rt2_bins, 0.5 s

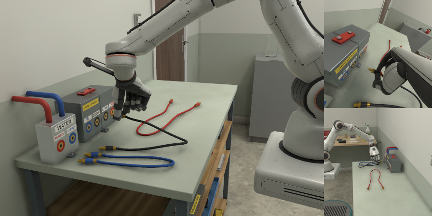R 662 115 81, 25 3 -97, 13 -99 0, 0, tips 24 51 154, 26 80 157, 9 64 89, -15 60 80, -31 59 72. Base. Camera 82 892 442, 45 -83 -32, -88 -47 -2

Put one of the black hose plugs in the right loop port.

0 158 77 99 127 131 130 255 128 128 128 128 128 128 128 128 128 128 128 128 128 128 128 128 128 128
